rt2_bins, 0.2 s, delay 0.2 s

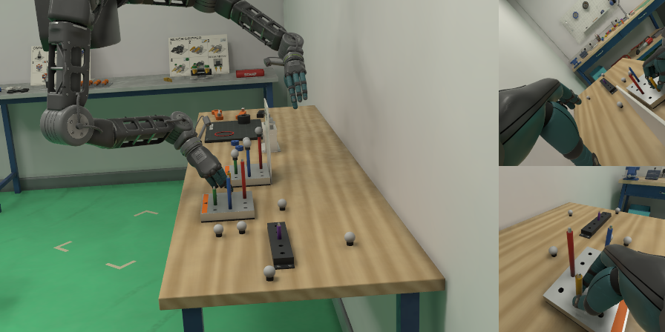R 367 -131 49, 49 17 -85, 25 -97 -5, 0, tips 15 36 124, 16 57 125, 7 45 62, -10 43 56. L 583 61 243, 7 -35 -93, 7 94 -34, 96, tips 15 12 123, 21 -106 124, 4 -106 125, -13 -107 122. Camera 398 -1871 585, 2 96 -27, 100 -3 -6

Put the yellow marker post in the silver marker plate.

0 122 125 138 128 128 129 225 128 124 128 128 132 128 128 128 131 128 128 131 128 128 128 128 128 128 0 128 128 128 128 128 128 128 128 128 128 128 128
